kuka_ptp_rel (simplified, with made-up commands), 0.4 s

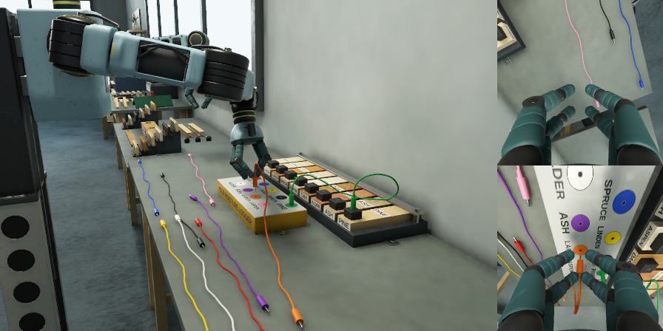R joints 77 22 -96 91 71 -100 70, 458 -122 105, 0 -37 -93, 100 0 0, 14, tips 19 -15 131, 19 15 131, -19 8 130, -19 -10 131. L joints 81 75 -76 103 94 -95 3, 443 364 228, -4 -8 -100, -91 42 0, 13, tips 19 15 131, 19 -15 131, -19 -15 131, -19 16 131. Torso joints 741. Base. Camera 94 -1110 419, 33 91 -27, 94 -34 -2

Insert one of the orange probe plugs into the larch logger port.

R: PTP_REL {A1 -0.79, A2 -0.17, A3 -0.46, A4 -0.77, A5 -0.76, A6 0.88, A7 -0.25}
R: GRIP(14.1)
